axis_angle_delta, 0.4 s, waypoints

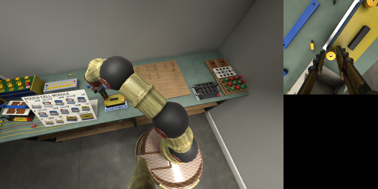R 478 472 95, 0 0 -100, -73 -68 0, 31. Camera 40 192 942, 45 -5 -89, -9 -100 1

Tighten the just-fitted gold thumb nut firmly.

position: 0.0 -0.1 0.0; rotation: -0.01 -0.10 -0.99 0.3; gripper: 0.0
